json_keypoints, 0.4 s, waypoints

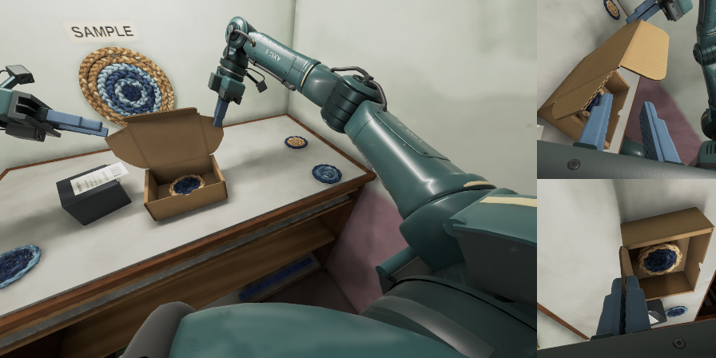R 612 -124 176, 0 46 -89, -100 -1 0, 2. L 590 131 219, -16 -90 -40, -75 -15 64, 30. Base. Camera 105 -37 395, 67 -33 -66, -44 -90 0
{"right": {"points": [612.6, -178.6, 282.7, 623.2, -123.8, 175.8, 600.9, -124.0, 175.9]}, "left": {"points": [608.7, 239.2, 267.7, 570.5, 127.2, 235.5, 608.5, 134.8, 203.4]}, "base": [0.0, 0.0, 0.000]}

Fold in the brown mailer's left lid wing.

{"right": {"points": [612.4, -179.3, 282.4, 624.1, -124.0, 175.8, 599.8, -124.2, 175.9]}, "left": {"points": [616.0, 231.2, 290.9, 574.2, 133.9, 229.1, 618.8, 141.7, 207.1]}, "base": [0.1, 0.0, 0.000]}
